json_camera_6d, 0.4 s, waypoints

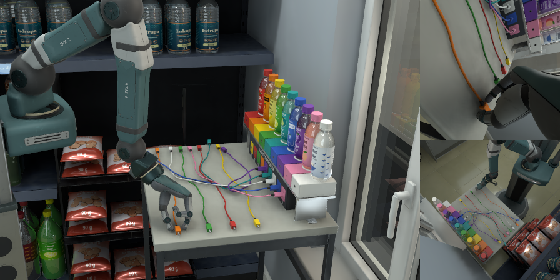R -86 225 1352, 5 100 -8, 98 -3 20, 10, tips 15 29 124, 15 65 125, 6 43 75. Base. Camera 752, 1 -92 -39
{"arm": {"position": [-0.086, 0.225, 1.352], "rotation": [-0.197, 0.092, 0.976, 0.979, -0.034, 0.201], "gripper": 0.010, "thumb": [0.015, 0.029, 0.124], "index": [0.015, 0.065, 0.125], "middle": [0.006, 0.043, 0.075]}, "base": [0.000, 0.000, 0.000]}

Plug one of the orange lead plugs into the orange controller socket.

{"arm": {"position": [-0.086, 0.226, 1.353], "rotation": [-0.199, 0.090, 0.976, 0.979, -0.031, 0.202], "gripper": 0.002, "thumb": [0.016, 0.035, 0.124], "index": [0.016, 0.057, 0.126], "middle": [0.007, 0.044, 0.075]}, "base": [0.000, 0.000, -0.001]}
